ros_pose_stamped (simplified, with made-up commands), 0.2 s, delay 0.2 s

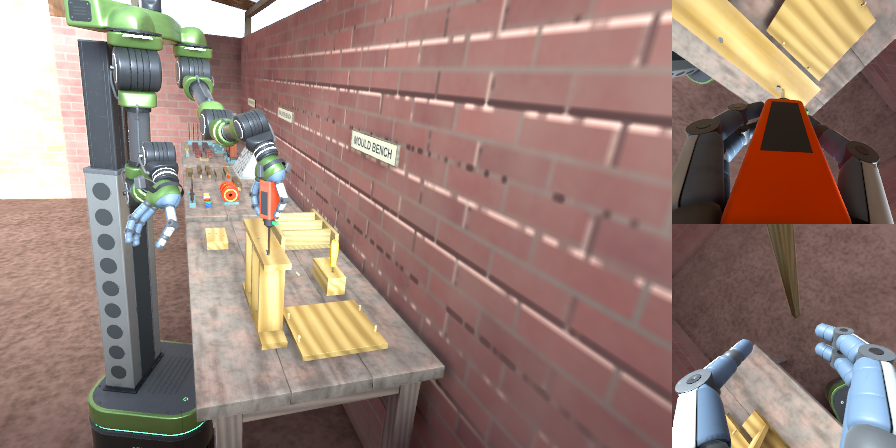R 262 -589 358, -14 -59 -80, -92 37 -11, 70, tips 0 -44 146, 12 42 147, -12 43 147. L 513 -400 397, 2 -1 -100, 84 -54 3, 35, tips 0 26 144, 12 -27 145, -12 -27 146. Base. Camera 723 -1503 745, -2 95 -31, 100 5 8
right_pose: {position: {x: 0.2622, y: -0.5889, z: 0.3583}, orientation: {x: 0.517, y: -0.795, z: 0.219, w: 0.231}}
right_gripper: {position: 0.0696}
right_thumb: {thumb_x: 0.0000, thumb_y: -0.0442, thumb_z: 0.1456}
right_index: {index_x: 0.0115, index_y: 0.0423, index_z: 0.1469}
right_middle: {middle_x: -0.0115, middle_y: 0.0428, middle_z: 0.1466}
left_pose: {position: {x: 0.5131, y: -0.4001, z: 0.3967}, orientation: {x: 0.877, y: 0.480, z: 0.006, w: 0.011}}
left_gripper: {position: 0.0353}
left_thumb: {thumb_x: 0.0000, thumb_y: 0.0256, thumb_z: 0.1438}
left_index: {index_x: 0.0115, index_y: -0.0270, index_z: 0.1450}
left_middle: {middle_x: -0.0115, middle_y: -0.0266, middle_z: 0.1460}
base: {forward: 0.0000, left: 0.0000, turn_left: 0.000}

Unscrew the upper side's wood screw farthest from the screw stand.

right_pose: {position: {x: 0.2630, y: -0.5896, z: 0.3581}, orientation: {x: 0.517, y: -0.795, z: 0.219, w: 0.231}}
right_gripper: {position: 0.0698}
right_thumb: {thumb_x: 0.0000, thumb_y: -0.0439, thumb_z: 0.1456}
right_index: {index_x: 0.0115, index_y: 0.0426, index_z: 0.1470}
right_middle: {middle_x: -0.0115, middle_y: 0.0426, middle_z: 0.1465}
left_pose: {position: {x: 0.5120, y: -0.3983, z: 0.3827}, orientation: {x: 0.876, y: 0.482, z: 0.004, w: 0.005}}
left_gripper: {position: 0.0205}
left_thumb: {thumb_x: 0.0000, thumb_y: -0.0063, thumb_z: 0.1287}
left_index: {index_x: 0.0115, index_y: -0.0009, index_z: 0.1367}
left_middle: {middle_x: -0.0115, middle_y: 0.0006, middle_z: 0.1368}
